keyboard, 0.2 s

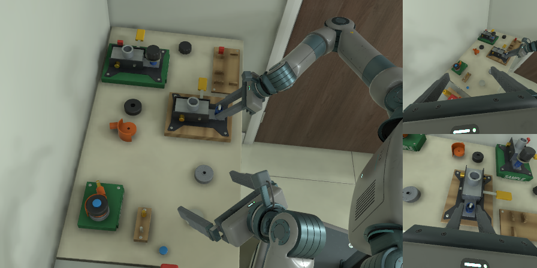R 168 1228 890, -62 79 4, 7 0 100, 37. L 92 856 405, -46 68 57, 78 0 63, 128. Base. Camera 2049, 7 84 54, 100 -8 0

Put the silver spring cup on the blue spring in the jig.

R> r12
